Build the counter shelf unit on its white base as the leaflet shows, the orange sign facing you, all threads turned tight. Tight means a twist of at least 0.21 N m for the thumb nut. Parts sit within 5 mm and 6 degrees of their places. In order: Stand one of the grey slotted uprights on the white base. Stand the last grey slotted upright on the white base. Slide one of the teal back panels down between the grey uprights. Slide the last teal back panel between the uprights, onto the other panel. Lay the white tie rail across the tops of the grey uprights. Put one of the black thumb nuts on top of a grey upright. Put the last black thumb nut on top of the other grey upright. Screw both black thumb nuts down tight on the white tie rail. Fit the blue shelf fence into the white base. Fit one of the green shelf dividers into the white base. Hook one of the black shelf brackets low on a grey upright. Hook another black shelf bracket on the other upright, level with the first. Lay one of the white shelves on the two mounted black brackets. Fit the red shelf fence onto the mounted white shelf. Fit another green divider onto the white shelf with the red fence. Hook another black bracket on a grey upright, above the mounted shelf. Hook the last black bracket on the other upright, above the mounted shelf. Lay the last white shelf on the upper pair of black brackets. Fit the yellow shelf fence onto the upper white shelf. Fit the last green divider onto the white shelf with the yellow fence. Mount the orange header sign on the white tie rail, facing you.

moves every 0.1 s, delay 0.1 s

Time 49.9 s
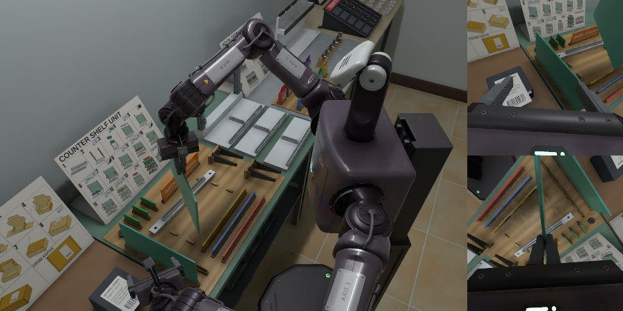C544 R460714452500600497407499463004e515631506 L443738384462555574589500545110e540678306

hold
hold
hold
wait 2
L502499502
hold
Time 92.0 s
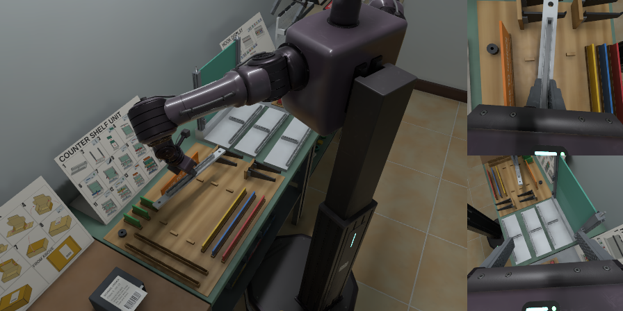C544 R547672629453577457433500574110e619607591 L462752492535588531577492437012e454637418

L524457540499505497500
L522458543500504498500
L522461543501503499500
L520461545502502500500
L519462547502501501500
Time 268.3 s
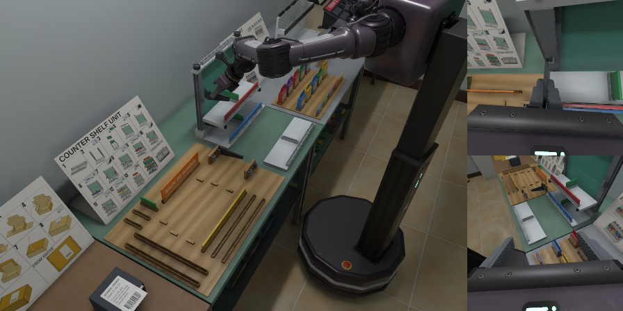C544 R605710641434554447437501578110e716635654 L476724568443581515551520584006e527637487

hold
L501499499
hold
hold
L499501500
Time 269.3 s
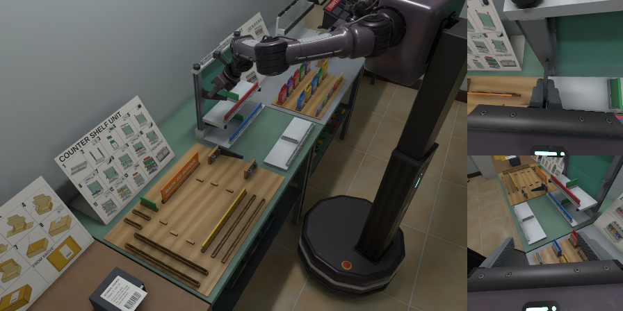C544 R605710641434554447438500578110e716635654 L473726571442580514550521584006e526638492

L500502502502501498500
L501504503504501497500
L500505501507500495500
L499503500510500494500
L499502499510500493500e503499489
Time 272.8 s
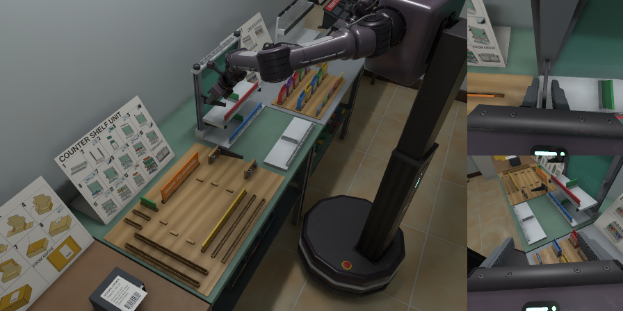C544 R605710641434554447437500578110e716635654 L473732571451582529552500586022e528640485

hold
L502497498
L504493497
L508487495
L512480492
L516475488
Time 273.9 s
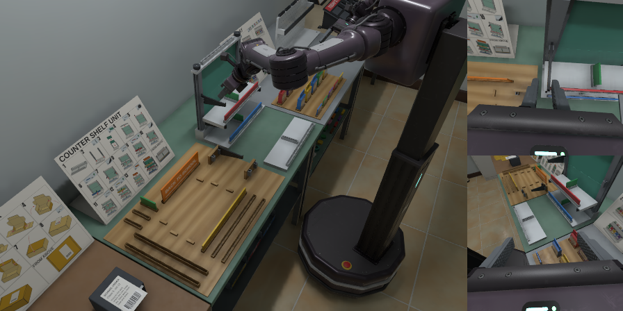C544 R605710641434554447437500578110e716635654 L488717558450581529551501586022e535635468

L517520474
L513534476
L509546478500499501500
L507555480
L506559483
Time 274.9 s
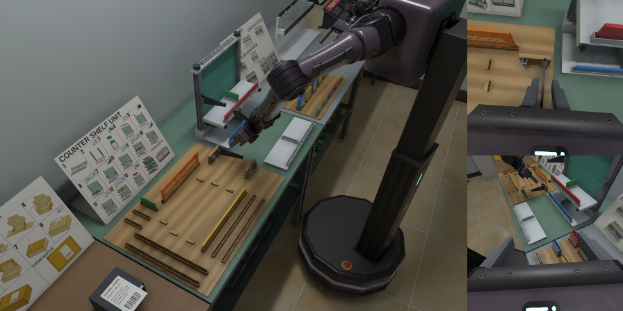C544 R605710641434554447438500578110e716635654 L497764538448580529549500587022e535645471

L502510498
L501503499
hold
hold
hold
L498503502
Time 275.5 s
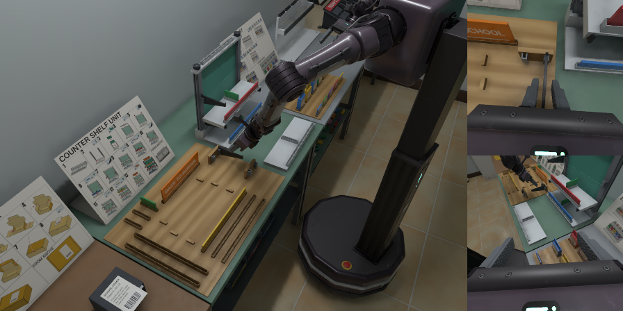C544 R605710641434554447438500578110e716635654 L497767538448580529549500587022e535647473

L495508503
L492513504
L490515505500499500500
L491514506
L493513505
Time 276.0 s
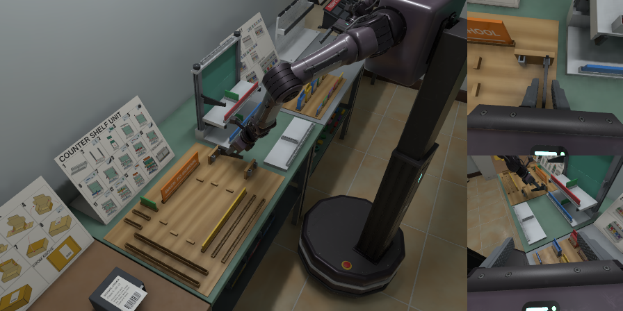C544 R605710641434554447438500578110e716635654 L492774540448581529549500587022e533652479

L495509503
L497505501
hold
hold
L501499500500500500478
hold
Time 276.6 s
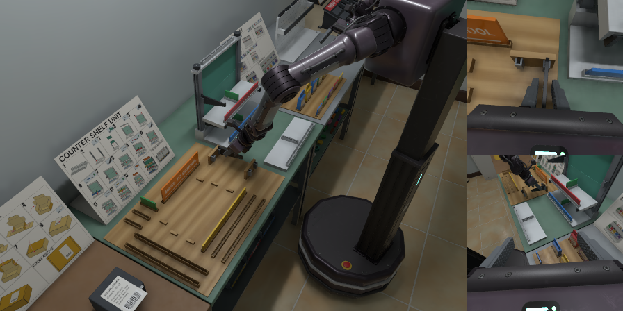C544 R605710641434554447437500578110e716635654 L490777541448581529549500587022e533655482

hold
hold
hold
hold
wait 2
L501494499
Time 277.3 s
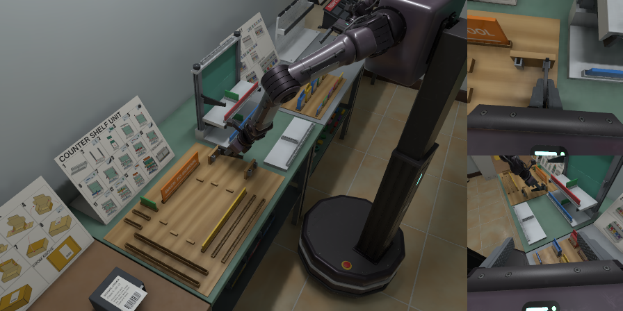C544 R605710641434554447437500578110e716635654 L490777541448581529549500587006e533654482

L501488499
L501479499
L502473499500501500500e500483488
L508468500500502497500
L515465503499503494500
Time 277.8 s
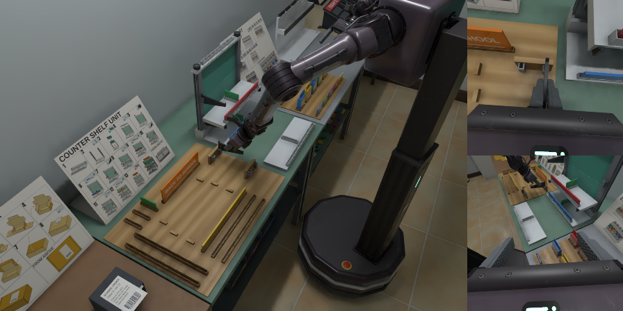C544 R605710641434554447437500578110e716635654 L491769541449581529549500587006e533649477

L525464510498506490500
L533463517497508486500
L536464527496509485500
L535466535496509486500
L532469543496508489500e485497528
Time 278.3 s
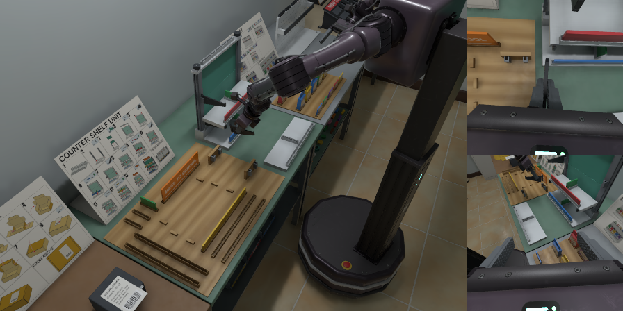C544 R605710640434554447437500578110e716635654 L505750549469590531558492581006e536639468

L528470549496507491500e481498539
L522472553496505494500e480499547
L518475555497504497500e482499554
L514477557497503501500e485498560
L510479558497501503500e490497565
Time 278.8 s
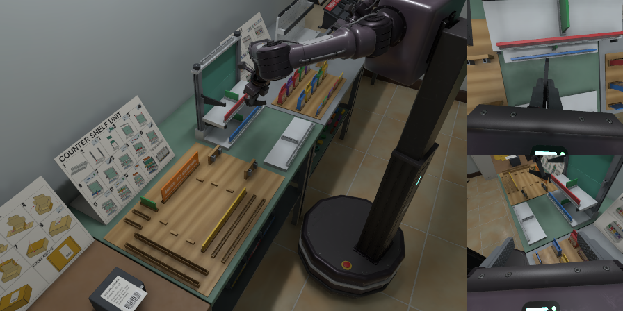C544 R605710641434554447437501578110e716635654 L518734576486595527566489574006e527638488

L506481558498499506500e496497566
L503483559498497509500e502497568
L500485559498496512500e510497572
L497486559498495514500e518497573
L494490556499493517500e526500571
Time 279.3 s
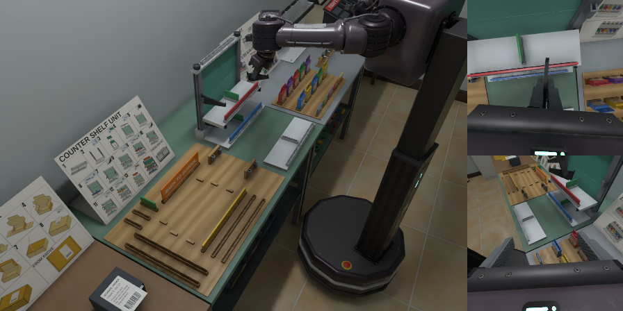C544 R605710641434554447438500578110e716634654 L520725609473594521565502576006e526636525

L492494552500491518500e536505569
L492497544500492516500e537506558
L493500534501494513500
L494501521501497508500
L496502511
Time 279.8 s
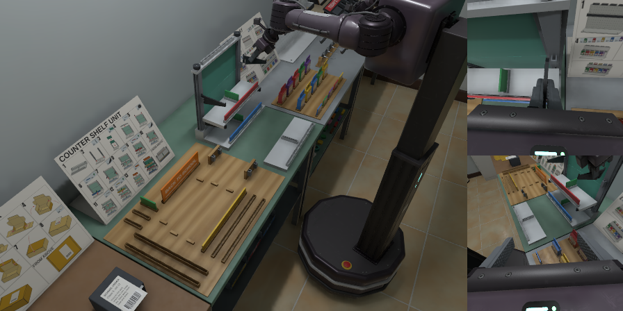C544 R605710641434554447438500578110e716635654 L516722636445582514550519584006e543638558

L497501503501499501500
hold
hold
hold
hold
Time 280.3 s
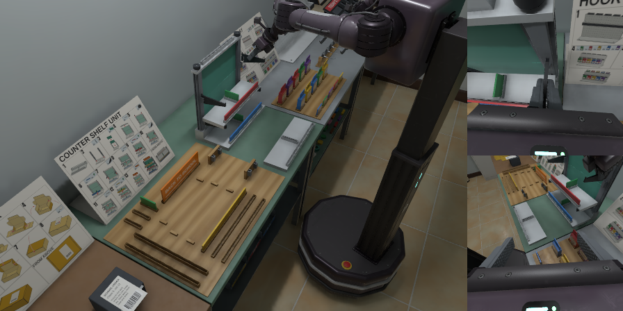C544 R605710641434554447437500578110e716635654 L515723640442581514548520585006e546639561

hold
L500499497
L499499496
hold
L500499498
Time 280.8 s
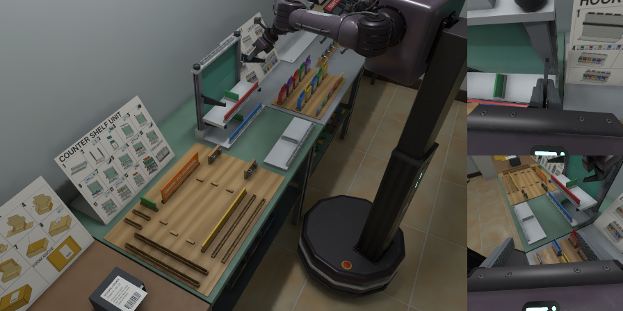C544 R605710641434554447438500578110e716635654 L515723639442581514548520585006e546639561

hold
hold
L499502499
L497504501500501501500
L496504501
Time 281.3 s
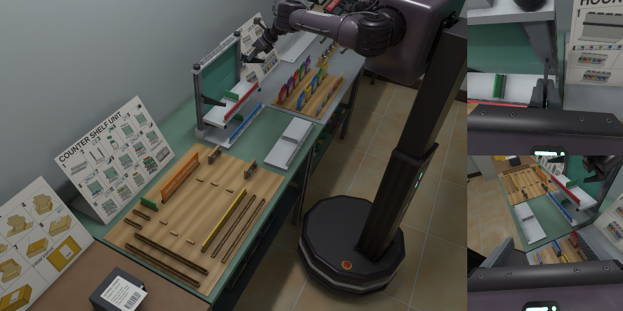C544 R605710641434554447438500578110e716635654 L514725640442580514549521585006e546640562

L496503501
L496503500
L498502500501500499500
L500502501503500498500
L500502501506500497500
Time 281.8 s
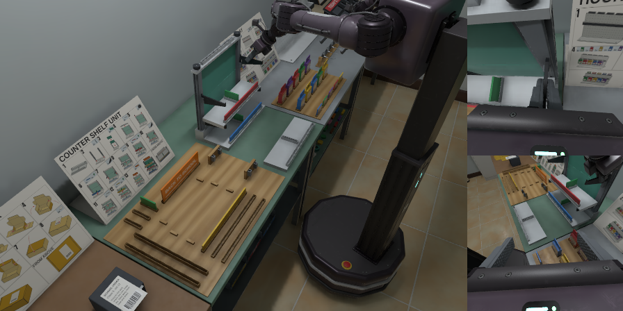C544 R605710641434554447437500578110e716635654 L513726641443581515549520585006e547641562

L500503500508500495500
L499503499510500494500
L500502499510500494500
L500502498508500495500
hold
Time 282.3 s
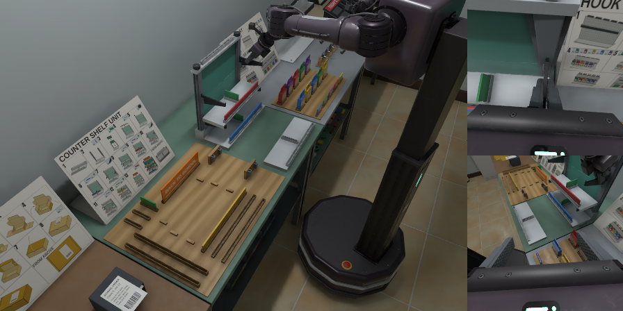C544 R605710641434554447437500578110e716635654 L512728641449582526549503587006e540642554

hold
hold
L500500500
L500502499
L500505499
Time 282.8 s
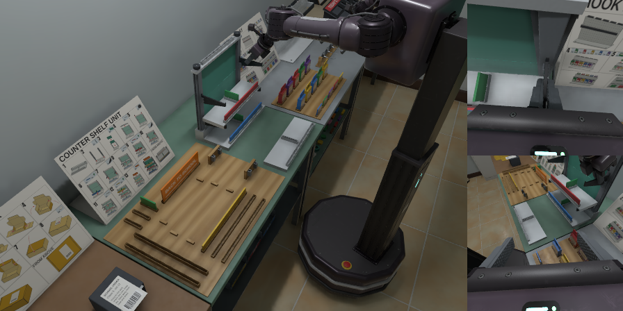C544 R605710641434554447438500578110e716635654 L512728641450582528549501587006e538642552

L500507499e503501504
L500506498
L500503498
L500502498
hold
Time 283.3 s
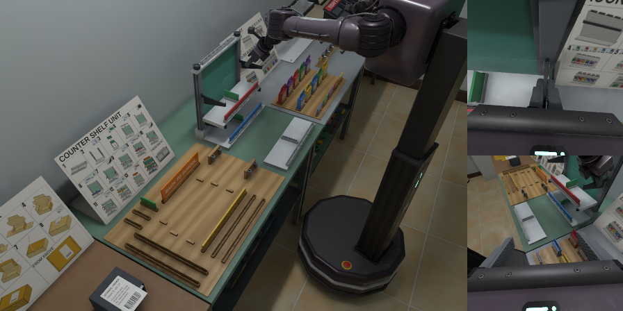C544 R605710641434554447438500578110e716635654 L512732641450582528550500587006e539643552

hold
L500499498500500499516
hold
L500500499500500500500
hold
hold
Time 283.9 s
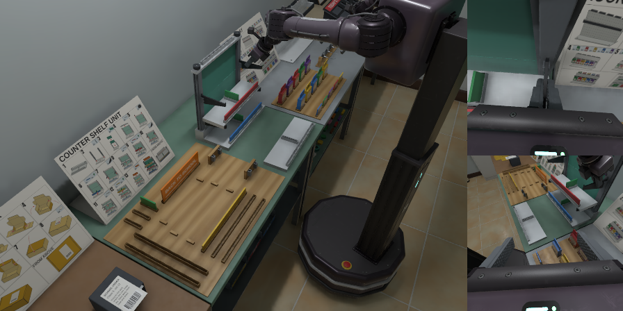C544 R605710641434554447438500578110e716635654 L512732641450582528550500587015e539643552

hold
hold
hold
L502496496
L504492495
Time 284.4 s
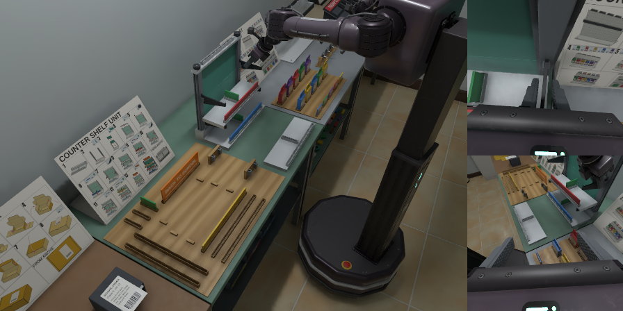C544 R605710641434554447437500578110e716635654 L513732640451582528550500587022e539643552

L507486494
L511481492
L514478489
L516477486500501499500e493494490
L518479480499502498500e490500484
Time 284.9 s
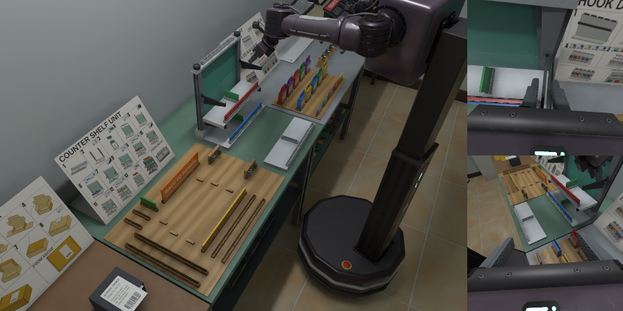C544 R605710641434554447437500578110e716635654 L518723637451582529550500587022e536639549

L520485473499504496500e487498478
L521495464498507494500
L521505456497508491500
L521517450495508488507
L521528449493507488500
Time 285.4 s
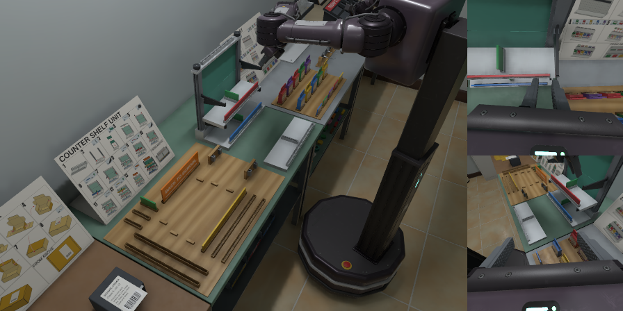C544 R605710641434554447437500578110e716635654 L530720619464588530559497581022e528638533

L521535450492504488500e495511472
L521541453492501489500e498512479
L522543456492497492500
L524544459493494494500
L525543461494493496500
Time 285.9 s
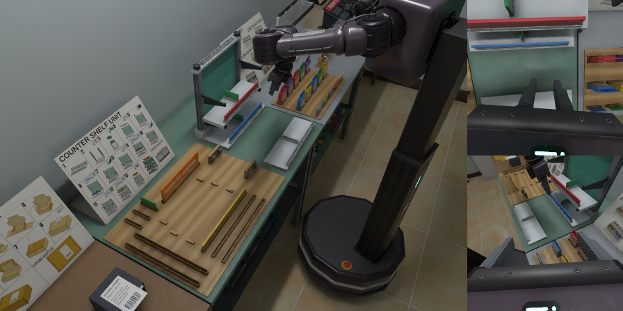C544 R605710641434554447437500578110e716635654 L542741594482597518560496580029e526645518

L526543460495493497500
L527542462497493498500e505520493
L526540463498494499500e506519493
L524535468499496499500e506518492
L520529473e507517491
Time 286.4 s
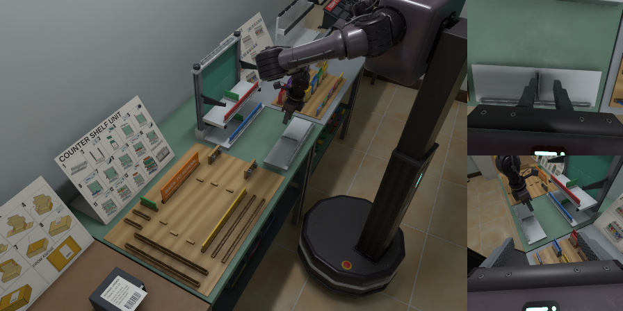C544 R605710641434554447438500578110e716635654 L556764574485598509549500587029e529657514

L515521480500499500500e506515490
L509513486500499500500e505512491
L505507492e503507493
hold
hold
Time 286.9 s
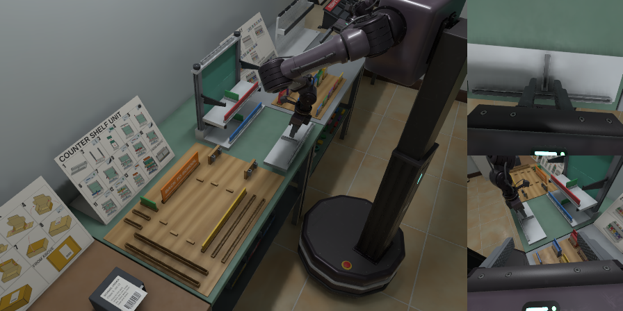C544 R605710641434554447437500578110e716635654 L562773566485598508547500588029e532665508

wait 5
L500500500
hold
hold
hold
L499506499
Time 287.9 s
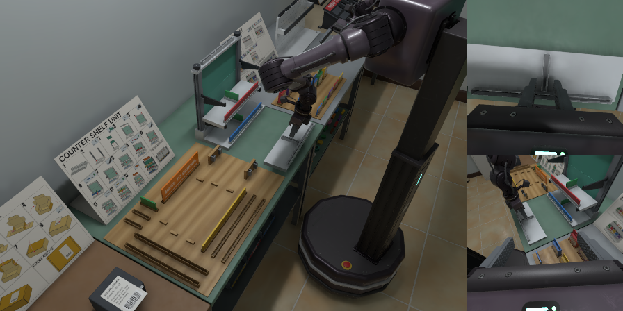C544 R605710641434554447438500578110e716635654 L562773567485598508548500588029e532665509

L498513500
L497518501
L496520500
L497516500
L499509500
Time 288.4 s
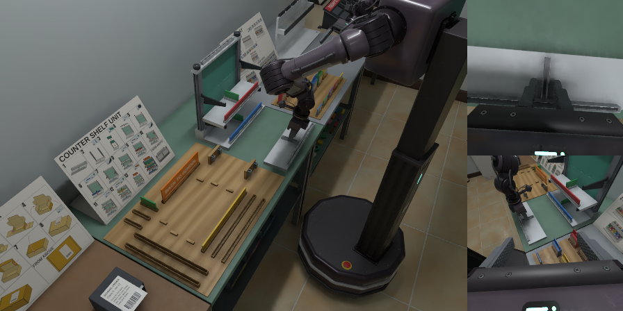C544 R605710641434554447438500578110e716635654 L561780567485598508548500588029e533668510

L500504499
hold
hold
L500499499500500500471
hold
hold
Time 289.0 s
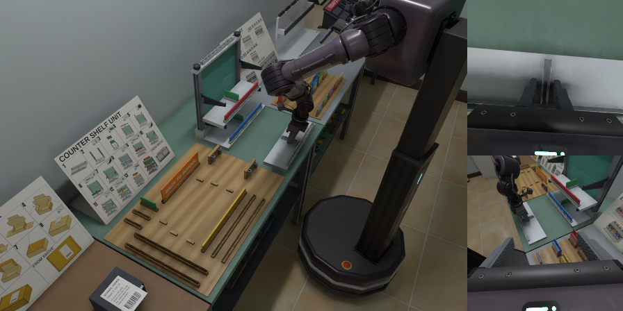C544 R605710641434554447438500578110e716635654 L560783567485599508548500588029e534669511

L500500499
hold
hold
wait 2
L500494499
L500487499
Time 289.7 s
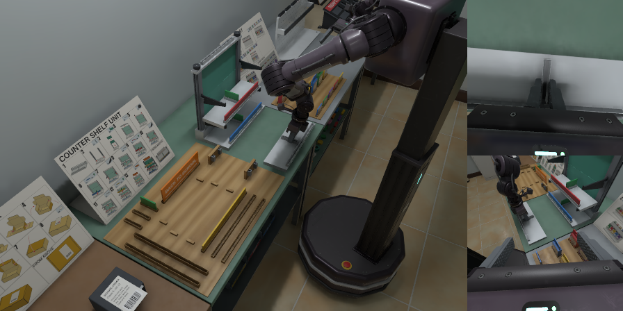C544 R605710641434554447438500578110e716635654 L560782567485599508548500588012e534669510

L500477500501500498500e493487495
L501466500503502496500e490480488
L500455502506504493500e488473476
L500447504508505489500e489469466
L498441507510506486500e493466462
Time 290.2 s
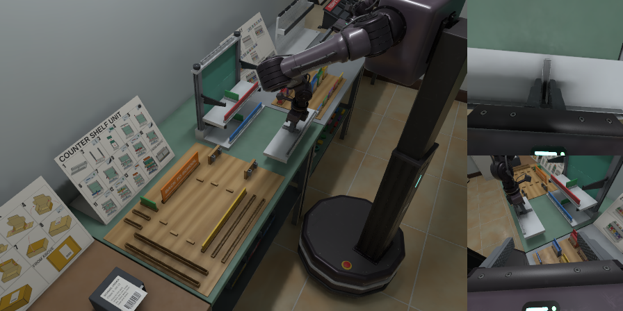C544 R605710641434554447437501578110e716635654 L560765568494599515551491586012e530660504

L496438510511507485500e497466463
L494438514511507485500
L492439517510507485500
L489440521510506486500
L486442525510506487500
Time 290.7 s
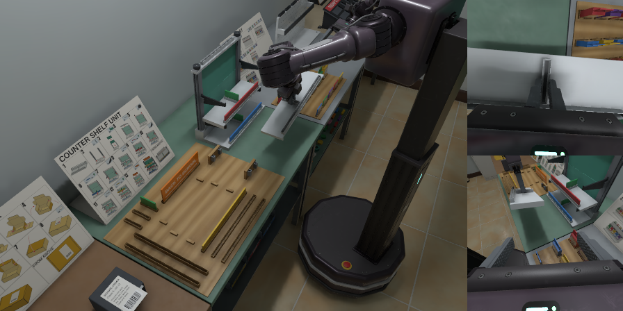C544 R605710641434554447437500578110e716635654 L556729577526590534554457572012e529642483

L480445529508505489500
L475450533506504492500e492488520
L469459537e490488531
L464468538500499502500e489489539
L459481535496497508500e492489544
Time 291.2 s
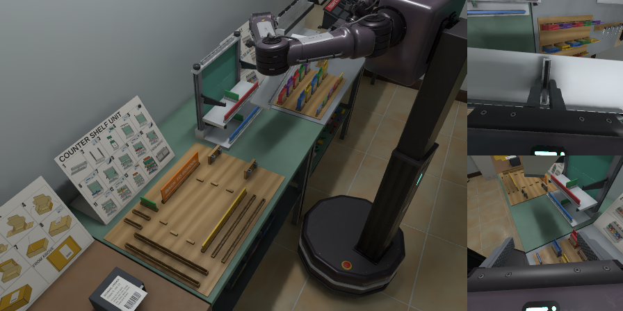C544 R605710641434554447437501578110e716635654 L541705595537584540552446566012e525635494

L455493531493495513500e494487548
L451505524489492518500e497486550
L449514515486490521500
L449520505486490522500
L451523498486491521500
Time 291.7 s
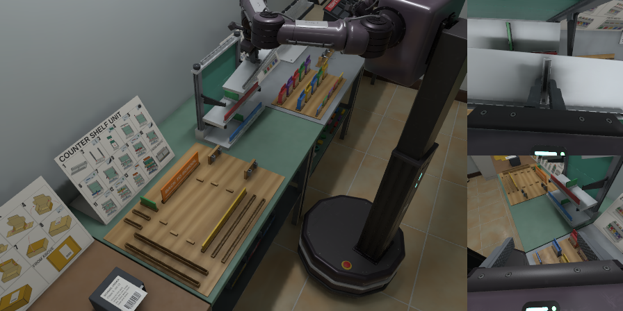C544 R605710641434554447438500578110e716635654 L514709607503597522554480582012e525629519

L456522492489493516500
L464519490493496511500
L476515489497498506500
L486509492499499503500
L494504495
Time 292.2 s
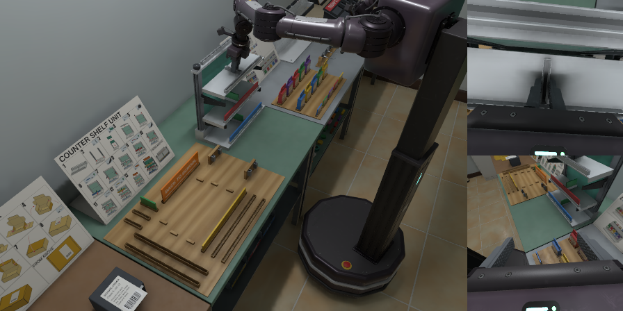C544 R605710641434554447438500578110e717635653 L497718604484598510549500587012e526631528

hold
hold
hold
L500499498
L500501497
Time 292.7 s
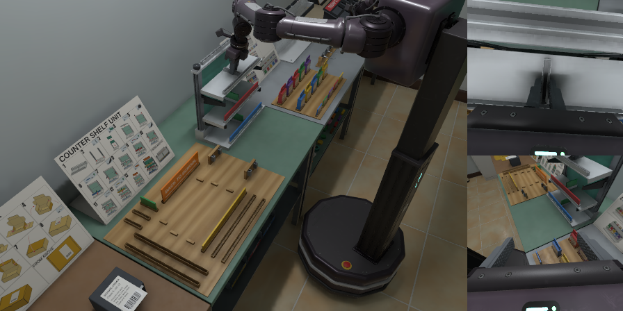C544 R605710641434554447438500578110e716635653 L496719604484598509549500587012e526631528

L501502497500500501500
L501503498
L501504498
L501504498501500500500
L500504498
